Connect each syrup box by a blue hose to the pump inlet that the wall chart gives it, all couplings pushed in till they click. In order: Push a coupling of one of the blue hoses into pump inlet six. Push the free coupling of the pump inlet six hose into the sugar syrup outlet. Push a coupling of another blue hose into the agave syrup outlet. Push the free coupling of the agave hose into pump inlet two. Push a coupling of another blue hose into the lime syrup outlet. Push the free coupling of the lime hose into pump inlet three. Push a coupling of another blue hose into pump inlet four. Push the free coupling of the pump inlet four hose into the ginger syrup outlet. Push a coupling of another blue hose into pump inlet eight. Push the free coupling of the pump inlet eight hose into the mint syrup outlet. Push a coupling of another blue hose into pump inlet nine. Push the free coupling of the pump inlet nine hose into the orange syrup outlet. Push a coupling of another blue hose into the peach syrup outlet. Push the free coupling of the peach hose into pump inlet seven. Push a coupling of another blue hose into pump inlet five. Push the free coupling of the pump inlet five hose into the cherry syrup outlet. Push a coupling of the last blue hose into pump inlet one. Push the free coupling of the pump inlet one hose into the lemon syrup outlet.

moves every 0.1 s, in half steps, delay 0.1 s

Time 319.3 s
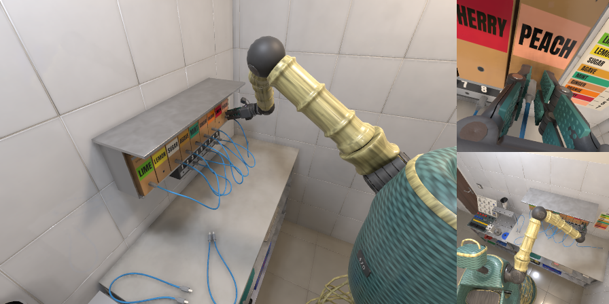C535 R501630538417537541545500590016e530531424

hold
hold
hold
hold
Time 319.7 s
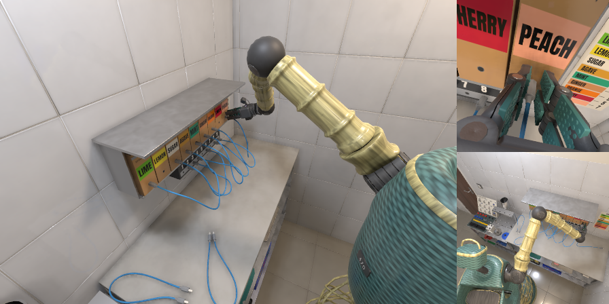C535 R501630538417537541545500590016e530531424

hold
hold
hold
hold
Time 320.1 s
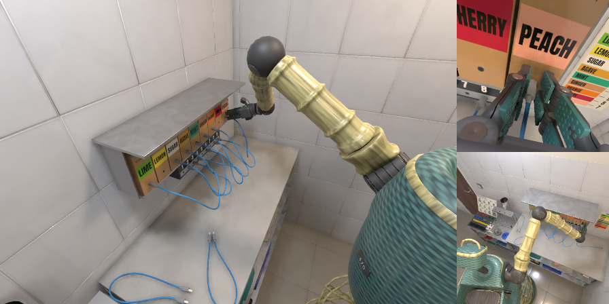C535 R501630538417537541545500590016e530531424

hold
hold
hold
hold
